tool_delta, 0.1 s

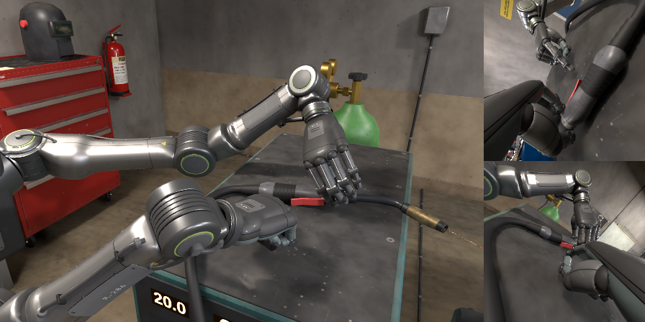R 48 393 505, 26 93 27, 65 -38 67, 0, tips 39 93 112, 34 131 144, 6 48 76, -12 45 69, -26 45 65. L 201 352 635, 48 86 -18, 36 0 93, 23, tips 19 -35 147, 24 -76 149, 4 -74 149, -15 -68 145, -32 -71 130. Camera 385, 0 40 92, 100 -1 0

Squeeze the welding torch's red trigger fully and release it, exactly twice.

R500500500t500500500i500500500m500500500r500500501l500500500 L498540498492499487485t497469489i500522491m501513494r500499500l500500500
